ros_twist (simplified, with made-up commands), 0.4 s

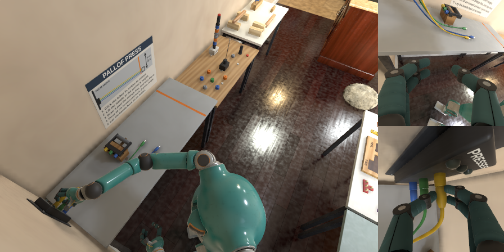R 752 -244 310, 80 -21 -57, 42 -49 77, 12, tips 0 -15 144, 12 13 145, -12 16 146. L 373 -37 164, 18 -84 -52, -88 -37 30, 40, tips 0 29 145, 12 -28 146, -12 -28 146. Base. Camera 281 214 1405, -18 -55 -81, -96 26 4

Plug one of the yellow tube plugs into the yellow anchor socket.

right_twist: {linear: {x: -0.019, y: -0.018, z: -0.002}, angular: {x: -0.01, y: 0.02, z: -0.02}}
right_gripper: {position: 0.000}
right_thumb: {thumb_x: 0.000, thumb_y: 0.000, thumb_z: 0.000}
right_index: {index_x: 0.000, index_y: 0.000, index_z: 0.000}
right_middle: {middle_x: 0.000, middle_y: 0.000, middle_z: 0.000}
left_twist: {linear: {x: 0.000, y: 0.000, z: 0.000}, angular: {x: 0.00, y: 0.00, z: 0.00}}
left_gripper: {position: 0.040}
left_thumb: {thumb_x: 0.000, thumb_y: 0.000, thumb_z: 0.000}
left_index: {index_x: 0.000, index_y: 0.000, index_z: 0.000}
left_middle: {middle_x: 0.000, middle_y: 0.000, middle_z: 0.000}
cmd_vel: {linear: {x: 0.001, y: 0.001}, angular: {z: 0.004}}
